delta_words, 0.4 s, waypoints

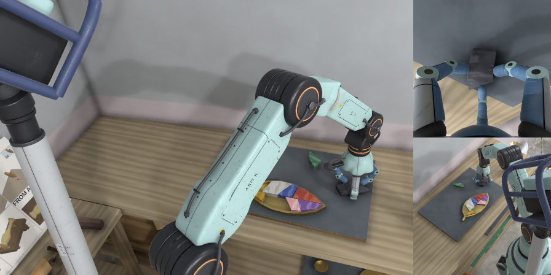R 337 874 785, 1 100 0, 30 0 95, 47, tips 0 -34 135, 25 16 132, -26 16 132. Base. Camera 900, -8 62 78, 99 13 0

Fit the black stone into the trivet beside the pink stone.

R left 1 up 20 near 1 close 16t500507498i494495498m506495498 B500500500
